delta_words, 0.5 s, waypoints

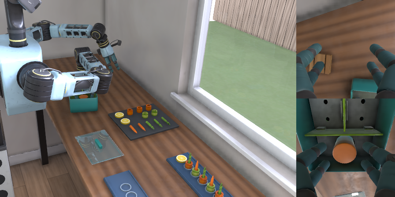R -283 774 1472, 0 100 -1, 97 0 24, 60, tips 19 -40 131, 19 37 131, -19 37 131, -19 -38 131. L -154 685 1688, 35 91 24, 24 15 -96, 81, tips 19 49 131, 19 -49 131, -19 -49 131, -19 49 131. Base. Camera 856, 3 47 88, 100 -6 0

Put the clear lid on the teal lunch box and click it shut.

R right 62 up 54 near 39 tipaway 13 ccw 5 tipright 6 close 1t501501500i500502499m500502500r500500499 L down 3 near 18 tipaway 0 open 1t500500500i500499500m500499500r500500500 B500500500
